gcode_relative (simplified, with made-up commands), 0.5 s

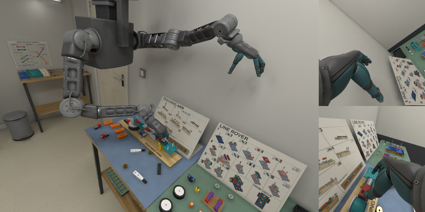R 472 -51 991, 8 36 -93, 98 -17 2, 40, tips 15 9 125, 15 85 125, 6 43 74, -10 40 66. L 790 54 1452, 14 25 -96, -99 2 -14, 96, tips 15 12 123, 21 -106 124, 4 -106 125, -13 -107 122. Base. Camera 771 -719 1591, -40 78 -47, 86 50 10

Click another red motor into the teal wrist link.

T1 G91 G1 X0.2 Y1.0 Z7.8 A-3.8 B1.8 C6.7 S39.6
